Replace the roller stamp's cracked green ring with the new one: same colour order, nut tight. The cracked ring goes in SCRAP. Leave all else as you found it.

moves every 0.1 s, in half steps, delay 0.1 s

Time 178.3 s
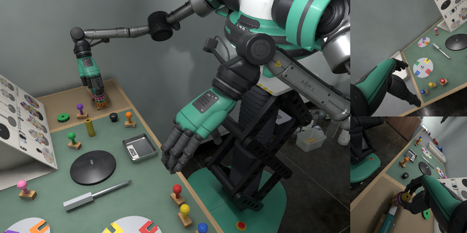C537 R419642485500600501536500407023t514526625i524565625m506563625r490543556l478541551e484592527 L507594349499600501589500546096t515512623i521394624m504394625r488393622l472396602e603587348

R503498503498622499500r500497503l501498503
R501498502500624500500r500498506l501498505
R500498500500624500500
R500500500500622500500i500501500m501501500r500500503
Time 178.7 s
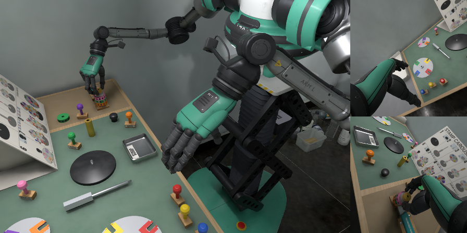C537 R420641486500600501451501413031t515524625i524569625m506569625r490540561l479539555e501602543 L507594349499600501589500546096t515512623i521394624m504394625r488393622l472396602e602587349

R500500500500622500500r500500502l500500502e548546476
R499500502500622500500r500500502
R499500502500624500500r500500502l500500502
R498500499502624501500r500500502
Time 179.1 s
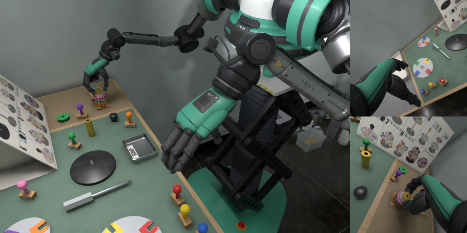C537 R420641486501600499402500480032t515523625i524570625m507570625r490540564l478539557e511610540 L507594349499600501589500546096t515512623i521394624m504394625r488393622l472396602e602587348

R498500499502622499500r500500502l500500502
R500500500502622499500
R501500498502624499500
R501500496503622497500
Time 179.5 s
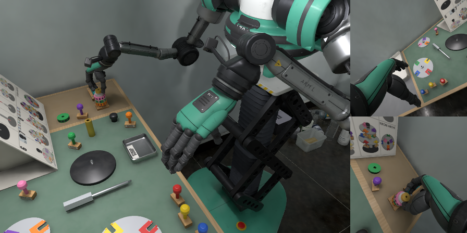C537 R419641486499600498422501563032t515523625i524570625m507570625r490540566l478539559e509616519 L507594349499600501589500546096t515512623i521394624m504394625r488393622l472396602e602587348

R501500496503622497500
R498498499503618497500e448442380
R498498499503614497500e456424365
R503500497502606494500
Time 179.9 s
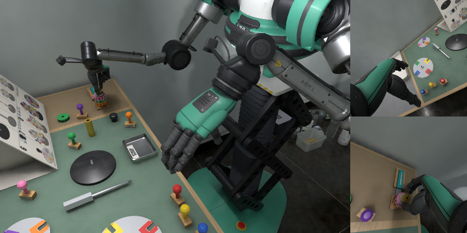C537 R418641487498600499497501600033t514522625i524570625m507570625r490540566l478539560e499609495 L507594349499600501589500546096t515512623i521394624m504394625r488393622l472396602e602587349

R507504491502596494500t501503499
R505500491503564497500t501502499
R502498492502526499500t500501500
R502498499
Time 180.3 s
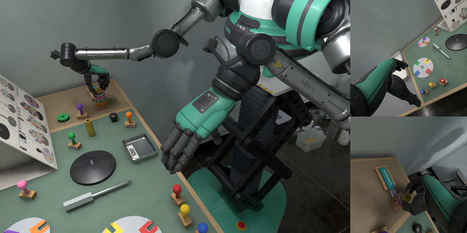C537 R419641486500600500551500586031t515524624i524570625m507570625r490540566l478539560e490591478 L507594349499600501589500546096t515512623i521394624m504394625r488393622l472396602e602587349

R502498501500500500500
hold
Rt500501500i500499500m500499500
Rt500505500i500496500m500496500
R500500500498500499500
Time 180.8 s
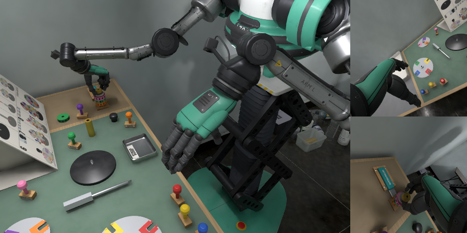C537 R419641486500600501552499586030t515524624i524570625m507570625r490540566l478539560e489590478 L507594349499600501589500546096t515512623i521394624m504394625r488393622l472396602e603587349

Rt500505500i500496500m500496500
Rt500499500i500496500m500496500
R500500500500498500500i500496500m500496500
R500500500500496500500i500501500m500496500
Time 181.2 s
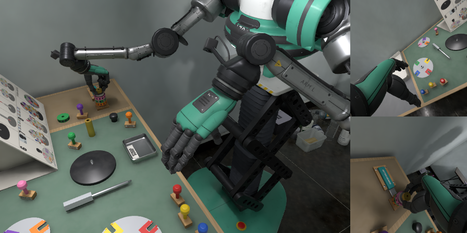C537 R419641486500600500552500586022t515528625i524565625m507564625r490540566l478539560e489590478 L507594349499600501589500546096t515512623i521394624m504394625r488393622l472396602e602587349

R500500500500490500500m500496500
R500500500500486500500t500501500i499500500m499500500
R500500500499476502500t501507499i499496500m500499499l501500499e519528505
R500500500499462502500t501510498i499494499m500497499r500500497l501500497e527544516
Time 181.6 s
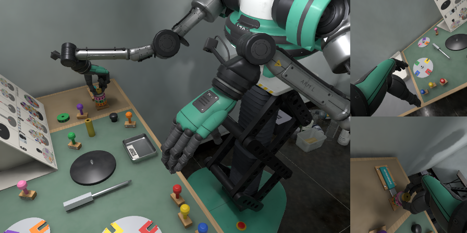C537 R419641486501600500546500589022t515526625i524565625m506561625r490540566l478539560e491592477 L507594349499600501589500546096t515512623i521394624m504394625r488393622l472396602e602587349

R499500502499442502500t501510498m500496499e538562535
R499500504499424502500t500510497i500494498m500496498r500500497l501500497e541574561
R499500502499406502500t501513497i499493498m500495498r500500497l501501497e548578582
R501500502499392502500t501515496m500495498
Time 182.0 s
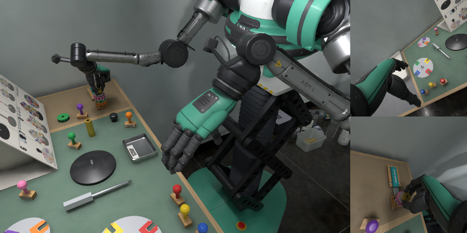C537 R419641486500600500509500600019t515528624i524563625m506560625r490540563l479539556e498603485 L507594349499600501589500546096t515512623i521394624m504394625r488393622l472396602e603587349

R501500502499386502500t501516495i499492498m499494498r500500497l500500498e559560587
R499498502501386502500t501518494i499491497m499493497r500501497l500500498e547544608
R499498502501386502500l500500498e535528622
R499498502499386502500r500501498l500501498
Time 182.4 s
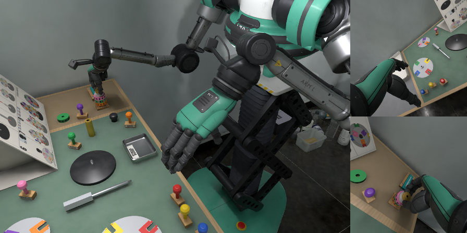C537 R419641485500600500436500577018t515529624i524564625m506560625r490540559l479540553e509616504 L507594349499600501589500546096t515512623i521394624m504394625r488393622l472396602e603587349

R499498502498386499500t501516495i498490497
R498498501498386501500r499501498l500501499e513486603
R498496499498384501500
R500496500498384501500
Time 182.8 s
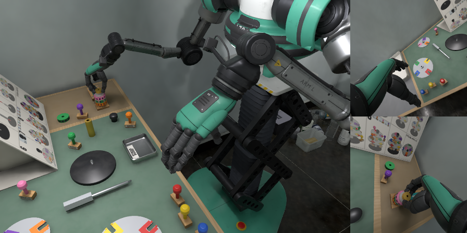C537 R420642485501600501400501505018t515530624i523564625m505560625r490541557l479541551e514617526 L507594349499600501589500546096t515512623i521394624m504394625r488393622l472396602e602587349

R498498501498386501500t500516495i499489497r500502499l500501500
R498498501498386501500
R498498501498386499500e443456517
R498498501498386499500
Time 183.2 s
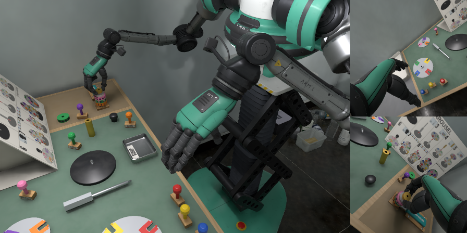C537 R420642485500600501429501430018t514530624i523564625m505560625r490543556l478542551e508608541 L507594349499600501589500546096t515512623i521394624m504394625r488393622l472396602e603587349

R498498499498386499500
R498498501498386501500
R498498499498386501500
R499500498498386501500
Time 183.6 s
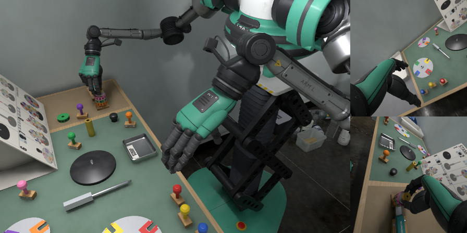C537 R419642486500600501502501400018t514529624i524563625m505560624r490543556l478542551e493599536 L507594349499600501589500546096t515512623i521394624m504394625r488393622l472396602e602587349

R499500498500392500500
R499500498500404500500
R501500498500436500500
hold
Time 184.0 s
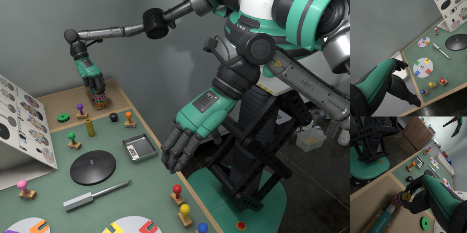C537 R419642485500600499571500429018t514529624i524563625m505560624r490543556l478542551e478585519 L507594349499600501589500546096t515512623i521394624m504394625r488393622l472396602e602587349

R500500500501494502500t503517495
hold
hold
R500500500500504500500t502514496i499492497m500495498
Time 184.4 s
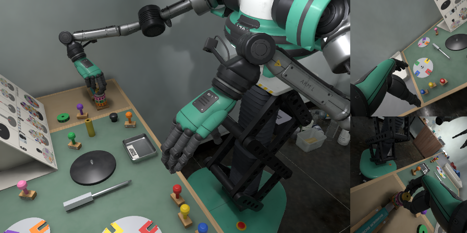C537 R419642486500600500579500439018t514529624i524563625m506560625r490543556l478542551e476582516 L507594349499600501589500546096t515512623i521394624m504394625r488393622l472396602e602587349

R500500500500512500500t501506499i499497499m500498499
R500498500500538500500t500499500i500501500m500501500
R501498502500568500500t500499500i500501500m500501500
R501498504501596498500t500499500i500502500m500502500
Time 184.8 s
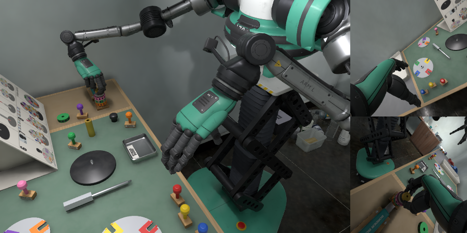C537 R419642485500600500571500430019t514528624i524564625m506561625r490543556l478542551e478585519 L507594349499600501589500546096t515512623i521394624m504394625r488393622l472396602e602587349

R501498504501614498500t501498500i500502500m500502500
R501498502500622500500t501496500i500505500m500505500r500500501
R502498501500622500500m500507500r500499502l500500503e591556569
R502498501498622499500t501499500m500505500r500498506l501498505
